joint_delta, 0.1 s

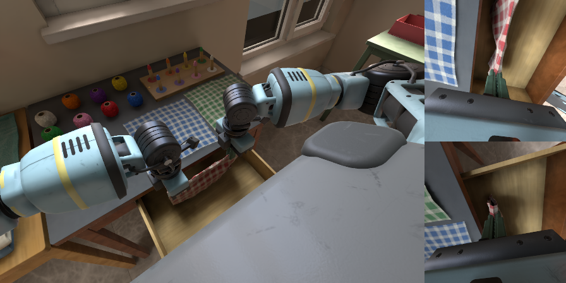R joints 91 61 -79 121 70 -84 -29, 417 -275 756, 1 1 -100, -100 1 -1, 2. L joints 111 0 -102 90 -99 79 2, 415 -78 757, -1 0 -100, -100 0 1, 2. Torso joints 360. Base. Head -35 53. Camera 191 -43 1252, 49 -34 -80, -58 -82 0

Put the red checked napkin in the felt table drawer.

R492507497514491504509498 L496500495513494498514498 B500500500
